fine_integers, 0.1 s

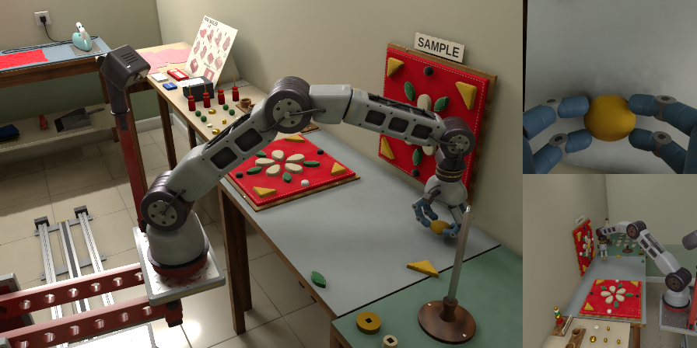R 931 -334 25, 0 -1 -100, -36 93 0, 34, tips 18 -26 130, 18 24 130, -18 25 130, -18 -26 131. Base. Camera 206 -1093 756, 28 82 -50, 93 -35 -5
93129,-33409,2507,5739,-30855,71,3401,1818,-2572,13015,1842,2429,13031,-1842,2546,13030,-1842,-2571,13060,0,0,0

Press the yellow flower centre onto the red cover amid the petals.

92769,-32687,5207,5740,-30845,58,1915,1818,-2070,12803,1842,1529,12731,-1842,1646,12730,-1842,-1568,12657,0,0,0
